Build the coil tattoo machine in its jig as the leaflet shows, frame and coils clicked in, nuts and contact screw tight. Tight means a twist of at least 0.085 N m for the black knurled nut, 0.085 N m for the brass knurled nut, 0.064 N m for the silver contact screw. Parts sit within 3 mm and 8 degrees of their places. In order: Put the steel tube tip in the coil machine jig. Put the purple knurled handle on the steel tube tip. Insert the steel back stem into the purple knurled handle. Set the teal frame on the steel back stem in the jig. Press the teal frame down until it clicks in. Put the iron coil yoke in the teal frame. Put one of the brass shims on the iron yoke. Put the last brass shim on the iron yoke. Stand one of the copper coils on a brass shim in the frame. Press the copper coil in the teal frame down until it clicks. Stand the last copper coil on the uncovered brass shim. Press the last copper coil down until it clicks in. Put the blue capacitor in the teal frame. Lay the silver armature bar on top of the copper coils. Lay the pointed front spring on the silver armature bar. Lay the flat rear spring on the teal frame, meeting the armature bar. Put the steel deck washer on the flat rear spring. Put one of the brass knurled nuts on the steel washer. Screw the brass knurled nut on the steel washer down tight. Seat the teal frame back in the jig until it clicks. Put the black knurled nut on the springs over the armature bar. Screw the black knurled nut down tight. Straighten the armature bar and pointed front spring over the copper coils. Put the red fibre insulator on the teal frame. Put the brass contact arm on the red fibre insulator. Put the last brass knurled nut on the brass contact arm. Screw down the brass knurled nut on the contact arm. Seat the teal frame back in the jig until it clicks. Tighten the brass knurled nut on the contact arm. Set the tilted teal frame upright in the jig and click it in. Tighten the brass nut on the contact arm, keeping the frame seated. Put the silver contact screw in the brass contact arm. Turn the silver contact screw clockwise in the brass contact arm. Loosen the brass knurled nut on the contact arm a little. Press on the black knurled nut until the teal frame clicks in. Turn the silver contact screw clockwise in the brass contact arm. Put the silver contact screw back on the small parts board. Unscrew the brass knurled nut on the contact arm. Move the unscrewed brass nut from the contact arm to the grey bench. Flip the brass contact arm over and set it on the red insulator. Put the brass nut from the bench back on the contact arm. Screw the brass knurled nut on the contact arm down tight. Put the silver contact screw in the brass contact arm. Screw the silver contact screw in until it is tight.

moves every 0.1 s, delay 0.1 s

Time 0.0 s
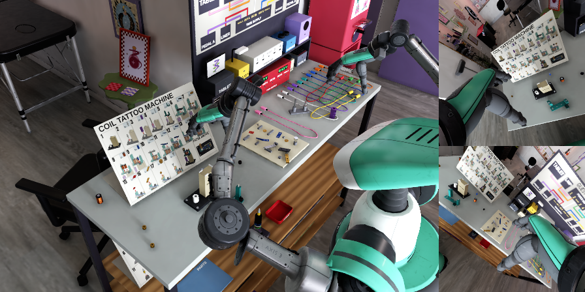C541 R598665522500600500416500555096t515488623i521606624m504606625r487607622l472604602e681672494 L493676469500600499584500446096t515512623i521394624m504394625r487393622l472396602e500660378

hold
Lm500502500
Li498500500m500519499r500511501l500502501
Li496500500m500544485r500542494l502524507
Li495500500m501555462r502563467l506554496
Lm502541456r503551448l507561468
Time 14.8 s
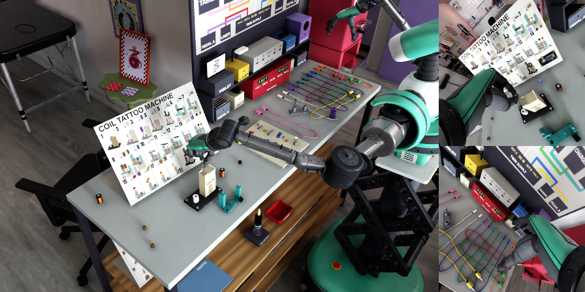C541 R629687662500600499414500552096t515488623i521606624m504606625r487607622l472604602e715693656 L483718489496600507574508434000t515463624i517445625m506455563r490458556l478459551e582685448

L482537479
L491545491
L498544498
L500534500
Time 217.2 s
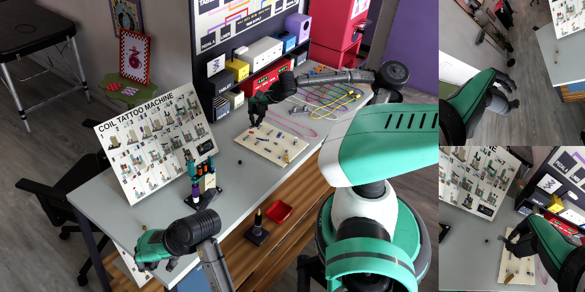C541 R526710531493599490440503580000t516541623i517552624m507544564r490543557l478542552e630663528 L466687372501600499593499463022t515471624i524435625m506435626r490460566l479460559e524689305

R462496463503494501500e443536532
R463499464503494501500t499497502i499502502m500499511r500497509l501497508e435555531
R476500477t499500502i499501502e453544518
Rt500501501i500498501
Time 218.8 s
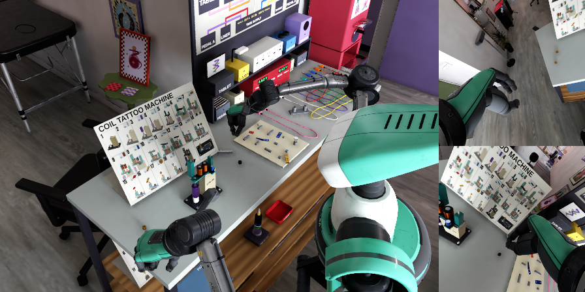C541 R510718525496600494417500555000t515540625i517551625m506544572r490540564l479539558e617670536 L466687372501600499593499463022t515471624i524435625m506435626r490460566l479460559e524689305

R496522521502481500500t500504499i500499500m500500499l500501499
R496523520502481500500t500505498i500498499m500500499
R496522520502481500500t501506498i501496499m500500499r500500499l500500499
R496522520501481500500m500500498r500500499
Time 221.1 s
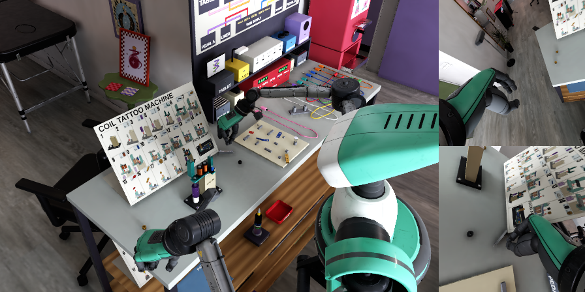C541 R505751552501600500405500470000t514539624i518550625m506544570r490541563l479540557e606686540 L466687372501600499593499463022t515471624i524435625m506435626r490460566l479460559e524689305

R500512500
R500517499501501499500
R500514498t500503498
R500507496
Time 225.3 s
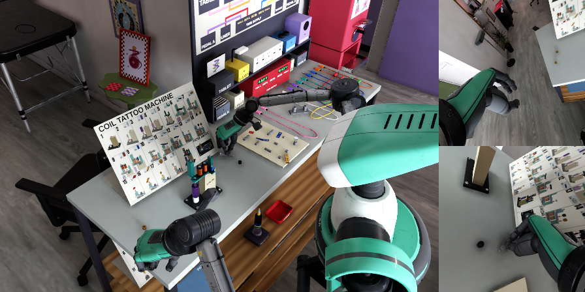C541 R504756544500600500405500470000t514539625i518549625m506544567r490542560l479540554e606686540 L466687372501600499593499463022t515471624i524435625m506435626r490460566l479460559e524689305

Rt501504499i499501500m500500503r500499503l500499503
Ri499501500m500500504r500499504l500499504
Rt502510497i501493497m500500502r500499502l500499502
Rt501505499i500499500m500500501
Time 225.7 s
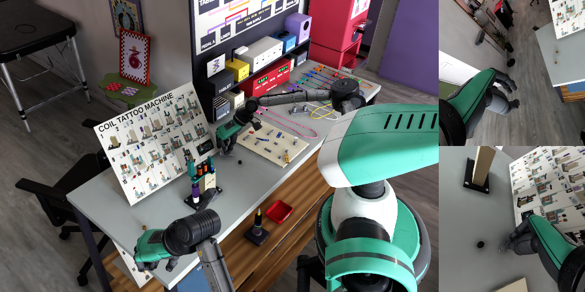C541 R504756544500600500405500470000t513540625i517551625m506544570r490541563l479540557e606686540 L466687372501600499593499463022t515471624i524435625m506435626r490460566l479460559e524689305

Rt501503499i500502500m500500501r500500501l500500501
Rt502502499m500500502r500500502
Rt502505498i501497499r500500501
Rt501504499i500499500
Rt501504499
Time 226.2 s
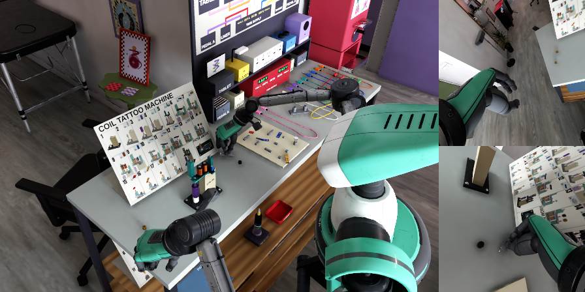C541 R504756544500600500405500470000t514540624i518550625m506543573r490540565l478539558e606686540 L466687372501600499593499463022t515471624i524435625m506435626r490460566l479460559e524689305

Rt501505499
R502499501t502506498i501496498m500500498r500500499l501500499
R507499507m500500497r500500498l501500498
R512499512m500500497r500500497l501500497
R513500514t501503499i500501500m500500499r500500499l500500499
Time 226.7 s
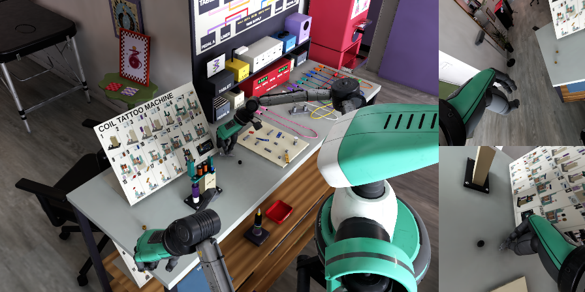C541 R505756544500600499405500470000t514540624i518550625m506544571r490540564l479539557e607685540 L466687372501600499593499463022t515471624i524435625m506435626r490460566l479460559e524689305

R510502510m500500502r500500501l500500501
R506505504r500500502l500500502
R502506499i500502500m500500502l500500502
R502505495m500500501r500500501
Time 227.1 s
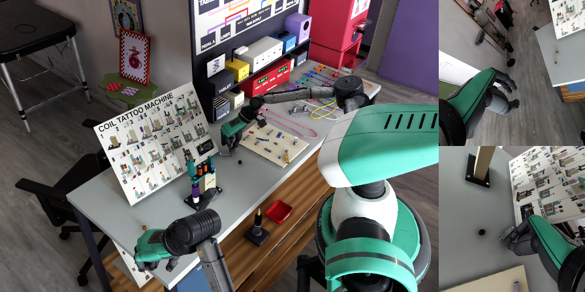C541 R509757548500600499405500470000t513539624i518550625m506543572r490540563l479539557e609683539 L466687372501600499593499463022t515471624i524435625m506435626r490460566l479460559e524689305

R502502492m500500501
R503500490t501503499
R502500489
R501500489
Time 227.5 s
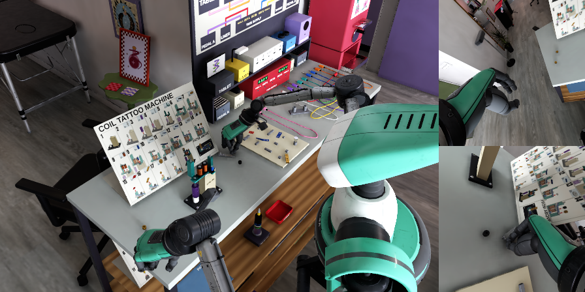C541 R510758546500600500405500470000t514539624i518550625m506543573r490540564l479539558e610682539 L466687372501600499593499463022t515471624i524435625m506435626r490460566l479460559e524689305

R500500490t501504499
R499499490
R498499491
R499497493
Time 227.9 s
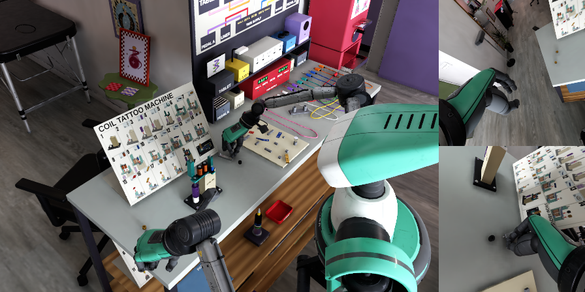C541 R510758542500600500405500470000t514539624i518550625m506543573r490540564l479539558e610681539 L466687372501600499593499463022t515471624i524435625m506435626r490460566l479460559e524689305

R500495496t501503499
R501488499
R500482500
R500475500t501504499
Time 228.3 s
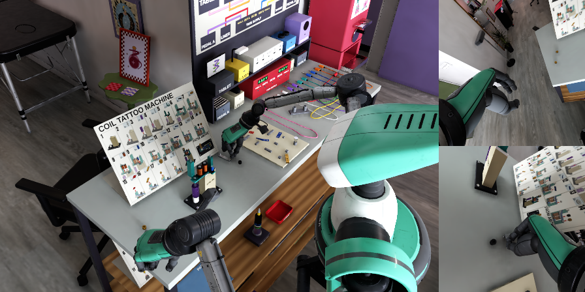C541 R510756540501600500405500470000t514539624i518550625m506544573r490540564l479539558e611680539 L466687372501600499593499463022t515471624i524435625m506435626r490460566l479460559e524689305

R500474499m500500499
R500482500l500500499
R500493500
Rt501503499
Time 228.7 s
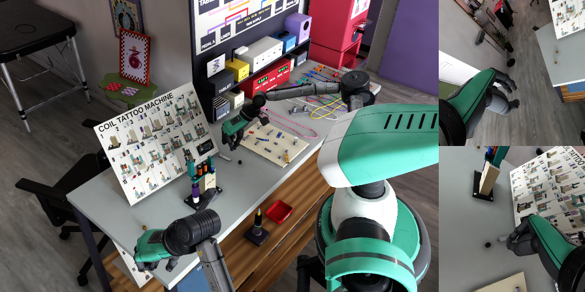C541 R510747540500600500404500470000t514539624i518550625m506544572r490540564l478539558e612678538 L466687372501600499593499463022t515471624i524435625m506435626r490460566l479460559e524689305

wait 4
Rr500500499
hold
hold
R500509502
R500519503501501500500
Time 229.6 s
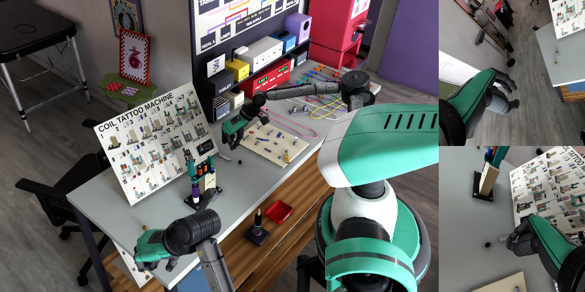C541 R510747540500600499405500470000t514539624i518550625m506544572r491540563l478539557e612678538 L466687372501600499593499463022t515471624i524435625m506435626r490460566l479460559e524689305

R500524504
R500520503
R499516501
R499512498
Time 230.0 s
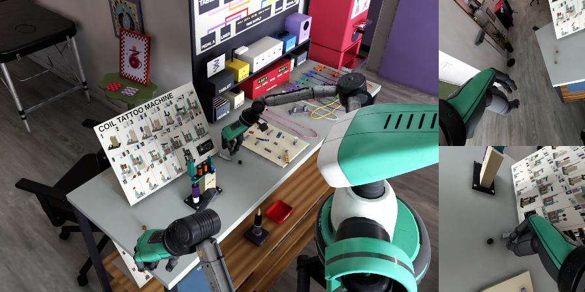C541 R510756541501600500404501471000t514539624i518550625m506544572r491540563l478539557e610681539 L466687372501600499593499463022t515471624i524435625m506435626r490460566l479460559e524689305

R497506496
R496502494
R494500493
R494499492
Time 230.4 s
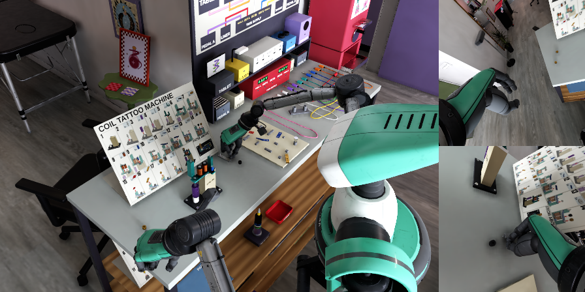C541 R508758539500600500404500471000t514539624i518550625m506544572r491540563l478539557e609682539 L466687372501600499593499463022t515471624i524435625m506435626r490460566l479460559e524689305

R496497495
R499494497
R500487499
R501479500
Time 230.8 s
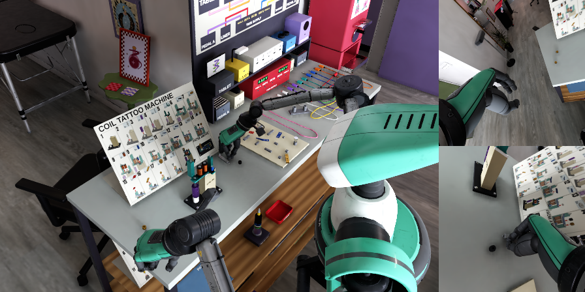C541 R507757537501600500404501471000t514539624i518550625m506544572r491540563l478539557e609683539 L466687372501600499593499463022t515471624i524435625m506435626r490460566l479460559e524689305

R501472500
R500471500
R500480500
hold
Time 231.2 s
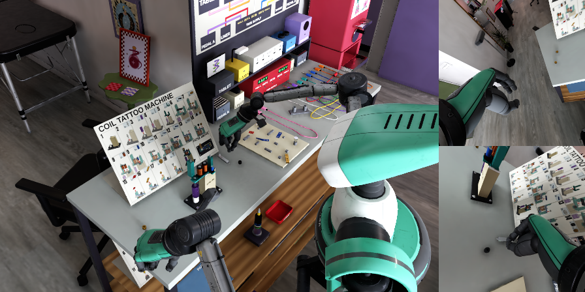C541 R507746538500600501404500471000t514539624i518550625m506544572r491540563l478539557e611680539 L466687372501600499593499463022t515471624i524435625m506435626r490460566l479460559e524689305

hold
Ri500502500
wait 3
Rm500500499
Ri501503500
Rt500498500i500510502
Rt500483502i499527504m500500501
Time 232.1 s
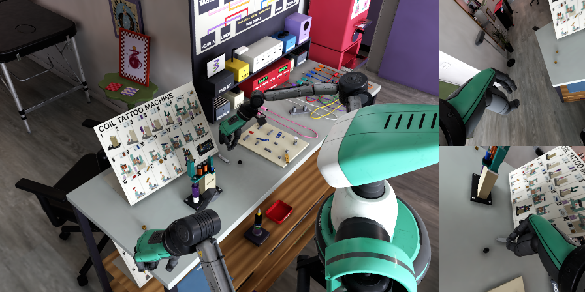C541 R507746538500600500404500471000t514539624i518550625m506544571r491540563l478539557e611679539 L466687372501600499593499463022t515471624i524435625m506435626r490460566l479460559e524689305

Rt499467502i499546501m500500502r500500501l501500501
Rt501457499i498546497m500500503r500500502
Rt501462496i498529496l500500502
Ri498517495r499500502
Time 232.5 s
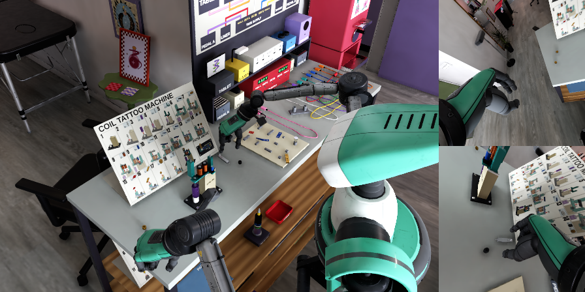C541 R507746538500600500404500471043t513509626i517590628m506543573r491540564l479539558e611679539 L466687372501600499593499463022t515471624i524435625m506435626r490460566l479460559e524689305

hold
Rt501498499
Ri500501500
R500500500500499500500t501503501i500492502
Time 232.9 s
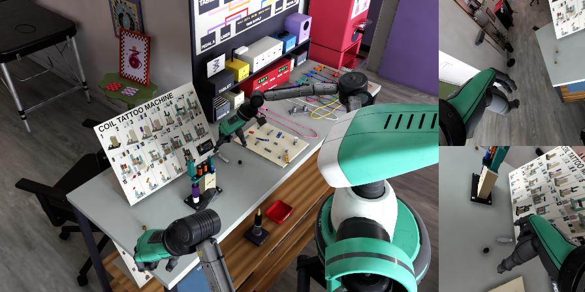C541 R507746538500600500404500471074t514486622i515607623m506543574r490540566l478539560e611679539 L466687372501600499593499463022t515471624i524435625m506435626r490460566l479460559e524689305

R498502500500496500500t500508502i500488503
R495505501500492500500t500513502i500489502
R491509502499488500500t500515500i500493499
R489512502499485500500t500513495
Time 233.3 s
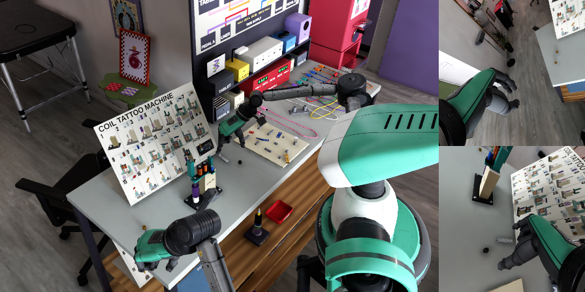C541 R506747538500600500406501466059t515494624i516592627m506543574r490540566l478539560e610681539 L466687372501600499593499463022t515471624i524435625m506435626r490460566l479460559e524689305

R489513502500483500500t500511489
R490513502500483500500t501511484i500495490
R492514502500487500500t501510487i500489483
R494516501500492500500t501512492i501490484
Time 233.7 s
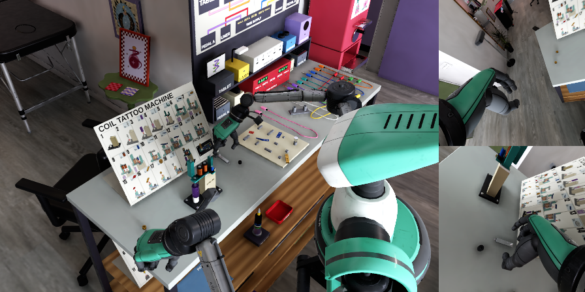C541 R502752539501600499417500444036t516513611i516585621m506543574r490540566l478539560e600692540 L466687372501600499593499463022t515471624i524435625m506435626r490460566l479460559e524689305

R497512500500496500500t501510497i501491491
Rt501511499i501490497
Ri501490499
R501499500t499497500i500499499
